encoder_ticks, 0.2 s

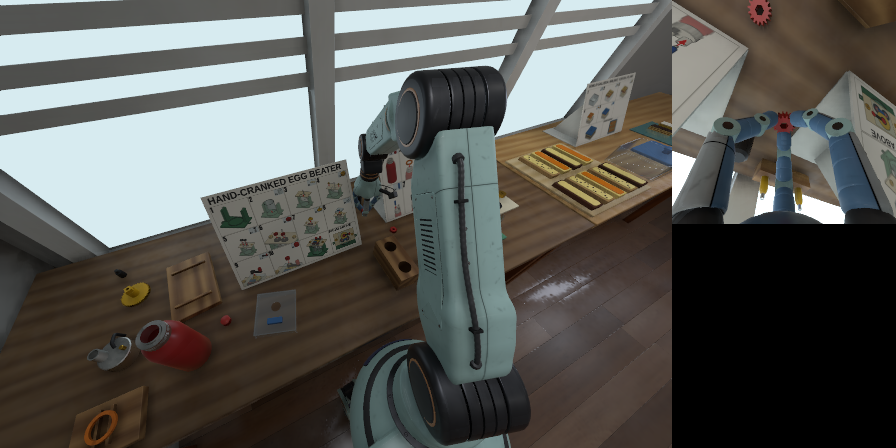R joints 17 34 95 2 47 -109, 510 -158 74, 0 0 -100, -1 100 0, 16, tips 0 -16 146, 14 8 146, -13 8 146. Torso joints 318. Base. Head -25 50. Camera 39 177 666, 58 -27 -77, -42 -91 0
2243,2440,3126,2067,2579,809,16,0,-16,146,14,8,146,-13,8,146,318,0,0,2048,1763,2616

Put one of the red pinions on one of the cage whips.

2253,2392,3160,2067,2597,800,1,0,-9,143,5,3,141,-4,3,141,318,0,0,2048,1764,2617
